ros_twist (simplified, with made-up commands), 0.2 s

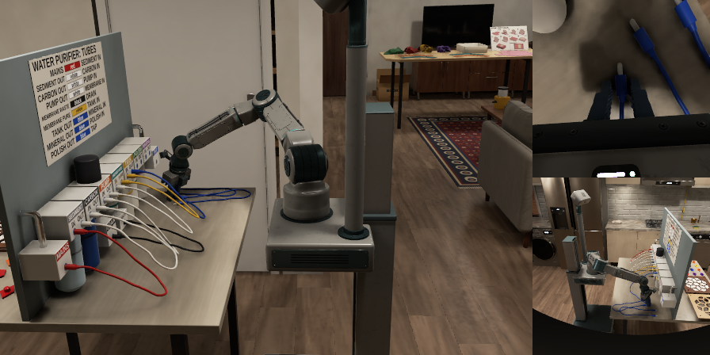R 585 -343 15, 30 -17 -94, -50 -87 0, 24. Base. Camera 22 1564 768, 10 -94 -33, -100 -9 -4

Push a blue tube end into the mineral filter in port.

twist: {linear: {x: 0.000, y: 0.000, z: 0.000}, angular: {x: 0.00, y: 0.00, z: 0.00}}
gripper: {position: 0.000}
cmd_vel: {linear: {x: 0.000, y: 0.000}, angular: {z: 0.00}}
